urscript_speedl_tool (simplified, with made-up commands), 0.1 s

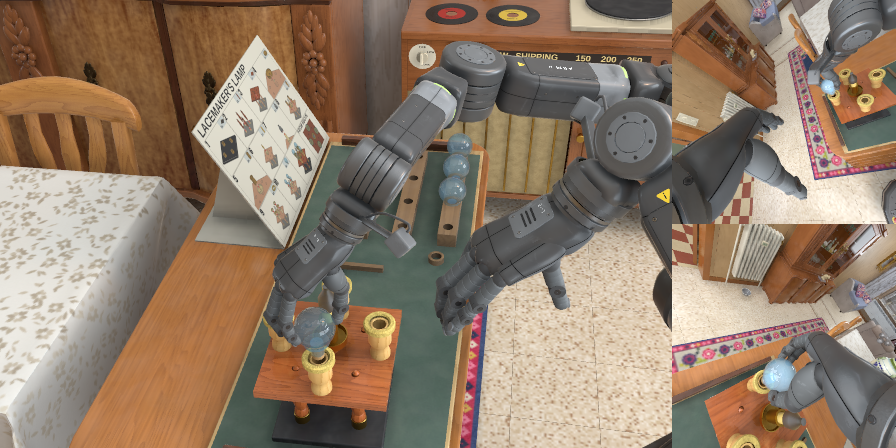R -72 729 726, 0 100 1, -91 1 -42, 47, tips 15 14 124, 24 76 125, 6 76 126, -10 42 56, -22 42 51. L 140 562 579, 0 100 0, 100 0 4, 96, tips 15 12 123, 21 -106 124, 4 -106 125, -13 -107 122, -28 -104 102. Base. Camera 994, -4 61 79, 100 6 0

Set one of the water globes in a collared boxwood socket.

right: speedl(in_tool([-0.007, -0.013, 0.002, 0.00, 0.00, 0.00]), a=5)
right: rq_move(169)
right: set_thumb([0.000, 0.000, 0.000])
right: set_index([0.000, 0.000, 0.000])
right: set_middle([0.000, 0.000, 0.000])
right: set_ring([0.000, 0.000, 0.000])
right: set_little([0.000, 0.000, 0.000])
left: speedl(in_tool([0.000, 0.000, 0.000, 0.00, 0.00, 0.00]), a=5)
left: rq_move(0)
left: set_thumb([0.000, 0.000, 0.000])
left: set_index([0.000, 0.000, 0.000])
left: set_middle([0.000, 0.000, 0.000])
left: set_ring([0.000, 0.000, 0.000])
left: set_little([0.000, 0.000, 0.000])
set_base([0.000, 0.000, 0.00])
